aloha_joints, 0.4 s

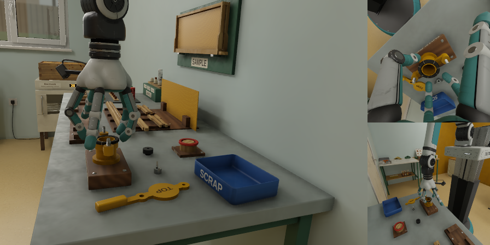R joints -13 47 116 -1 17 20, 488 101 90, -1 -1 -100, 99 -11 0, 66, tips 0 -41 146, 112 -36 130, 24 33 147, -24 33 147, -109 -36 133. Torso joints 888. Base. Camera 371 -467 257, 45 86 -24, 89 -45 6
[-0.232, 0.820, 2.026, -0.016, 0.300, 0.356, 0.42, 0.000, -0.041, 0.146, 0.112, -0.036, 0.130, 0.024, 0.033, 0.147, -0.024, 0.033, 0.147, -0.109, -0.036, 0.133, 0.888, 0.000, 0.000, 0.000]

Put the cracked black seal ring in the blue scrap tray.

[-0.230, 0.848, 2.015, -0.007, 0.279, 0.351, 0.42, 0.000, -0.041, 0.147, 0.113, -0.036, 0.129, 0.024, 0.033, 0.147, -0.024, 0.033, 0.147, -0.112, -0.037, 0.131, 0.888, 0.000, 0.000, 0.000]
